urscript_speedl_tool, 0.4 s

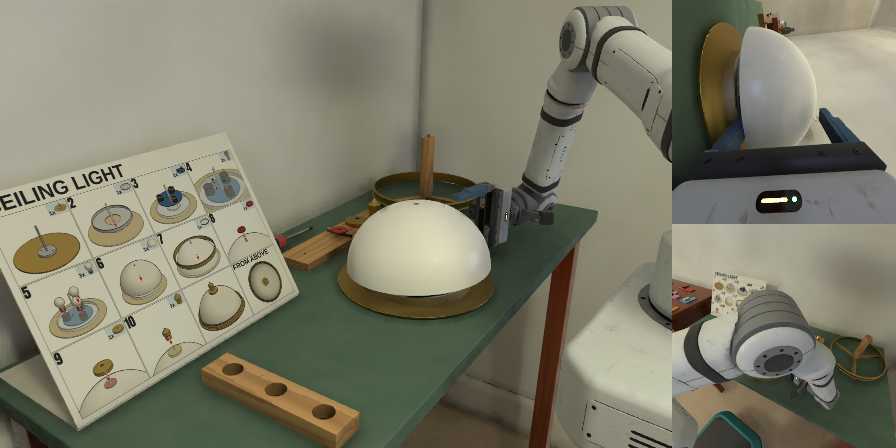R 219 415 1038, -80 0 -60, 0 -100 0, 100. Base. Camera 497, 0 37 93, 100 1 0

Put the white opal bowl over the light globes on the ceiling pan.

speedl(in_tool([-0.034, 0.005, 0.009, -0.01, 0.34, -0.01]), a=5)
rq_move(31)
set_base([0.000, 0.000, 0.000])
